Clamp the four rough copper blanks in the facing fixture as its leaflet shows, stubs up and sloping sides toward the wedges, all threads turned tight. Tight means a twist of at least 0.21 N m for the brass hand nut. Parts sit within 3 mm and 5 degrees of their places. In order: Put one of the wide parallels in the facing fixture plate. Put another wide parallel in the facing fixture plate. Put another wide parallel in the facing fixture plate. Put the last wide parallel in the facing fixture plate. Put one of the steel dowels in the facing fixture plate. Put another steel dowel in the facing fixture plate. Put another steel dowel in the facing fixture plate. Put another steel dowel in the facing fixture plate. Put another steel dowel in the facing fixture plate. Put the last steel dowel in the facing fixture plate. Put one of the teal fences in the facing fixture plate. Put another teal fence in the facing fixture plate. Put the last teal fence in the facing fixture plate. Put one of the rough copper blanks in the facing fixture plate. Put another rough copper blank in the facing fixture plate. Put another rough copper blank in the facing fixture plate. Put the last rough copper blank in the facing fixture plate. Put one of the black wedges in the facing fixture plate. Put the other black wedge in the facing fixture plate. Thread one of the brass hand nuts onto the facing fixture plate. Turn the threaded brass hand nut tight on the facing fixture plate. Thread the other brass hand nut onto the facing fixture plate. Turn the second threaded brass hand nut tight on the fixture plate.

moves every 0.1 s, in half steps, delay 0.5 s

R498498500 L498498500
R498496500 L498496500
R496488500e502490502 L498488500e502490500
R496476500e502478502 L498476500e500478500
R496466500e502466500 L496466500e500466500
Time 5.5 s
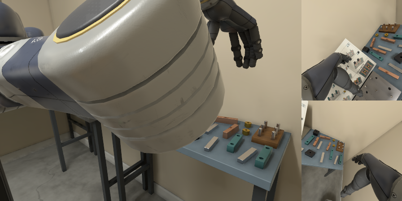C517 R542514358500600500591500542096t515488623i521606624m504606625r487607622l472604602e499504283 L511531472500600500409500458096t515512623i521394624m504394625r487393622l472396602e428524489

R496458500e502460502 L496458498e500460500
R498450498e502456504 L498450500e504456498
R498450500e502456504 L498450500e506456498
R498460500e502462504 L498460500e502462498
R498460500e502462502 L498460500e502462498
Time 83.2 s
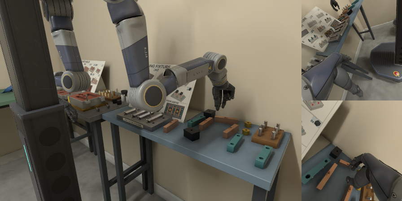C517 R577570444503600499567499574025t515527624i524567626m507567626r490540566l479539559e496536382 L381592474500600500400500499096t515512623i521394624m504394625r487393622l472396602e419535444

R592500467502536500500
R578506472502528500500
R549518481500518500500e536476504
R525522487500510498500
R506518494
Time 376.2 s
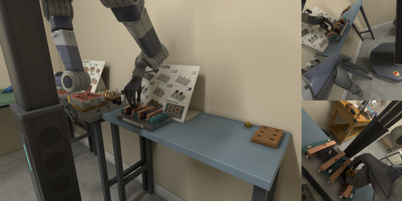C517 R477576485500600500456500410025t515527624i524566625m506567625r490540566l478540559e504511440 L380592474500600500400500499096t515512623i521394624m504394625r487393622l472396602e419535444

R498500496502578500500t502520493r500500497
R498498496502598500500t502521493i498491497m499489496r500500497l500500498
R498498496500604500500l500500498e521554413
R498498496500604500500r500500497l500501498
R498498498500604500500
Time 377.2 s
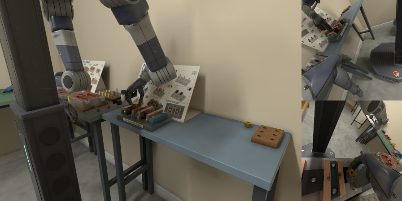C517 R477576485500600500401500490019t515530624i523562625m506564625r491540560l479540554e509525419 L381592474500600500400500499096t515512623i521394624m504394625r487393622l472396602e419535444

R498500498500602498500t502517495
R498498498500596498500i499493498r500501499
R498498498500588498500t502515496m500491497
R498500498500582498500t502514496i499493498m499492497r500501499
R498500498500580498500t502513496i499494498
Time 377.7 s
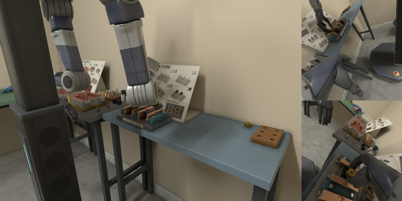C517 R477576485499600499438500578019t515530624i523562625m506564625r490541557l478542552e492537393 L380592474500600500400500499096t515512623i521394624m504394625r487393622l472396602e419535444

R498500498498580498500t501512496
R500500498498584498500m500493497r500501500
R500500498498590498500t501513496m500492497
R500500498498596498500t502515496i499493498m500491497
R502498498500602498500t502518494i499491497m500490496
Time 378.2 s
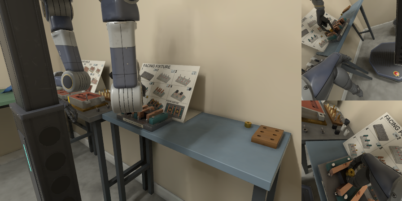C517 R477576485499600500520500598019t515530624i524563625m506565625r490542556l478542551e482538382 L380592474500600500400500499096t515512623i521394624m504394625r487393622l472396602e419535444

R500496498500580498500t502519494
R500496498500538500500m500490496
Rt501519494
Ri498492498
R500498496500500500500
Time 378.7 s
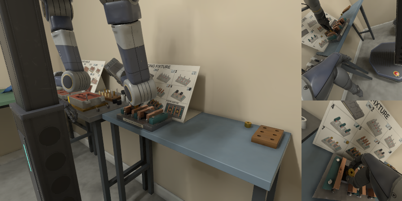C517 R477576485500600500587500549019t515529624i524563625m506564625r490543556l478542551e490536400 L380592474500600500400500499096t515512623i521394624m504394625r487393622l472396602e419535444

Rt501517495i498493498m499491497
hold
Rt501508498i499496499m500496499
R500498496500498500500t501500500i501500500m501500500
R500498496500476500500t500499500i500501500m501501500
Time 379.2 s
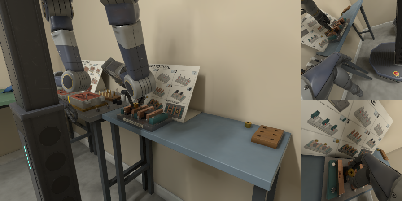C517 R477576485500600500597500524019t515529624i524562625m507564625r490543556l478542551e490534411 L380592474500600500400500499096t515512623i521394624m504394625r487393622l472396602e419535444

R500500496500438500500t500498500i500503500m500503500
R498500496500412502500t499497500i500504500m500504500
R498498496500404500500t499497500
R498498496502406500500i500502500
R498498498502412500500t500499500i500502500
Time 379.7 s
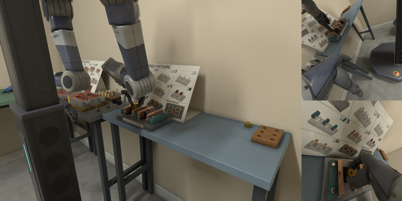C517 R477576486500600500596500527021t516528624i524563625m507565625r490543556l478542551e490534411 L380592474500600500400500499096t515512623i521394624m504394625r487393622l472396602e419535444

R500498500502416500500r500499502l500499501
R500498500502418500500m500501500r500498506l501498505
R500498498502420500500i500501500r500498504l500498504
R502500498502416500500r500497504
R502500498502408502500r500498504l501498503
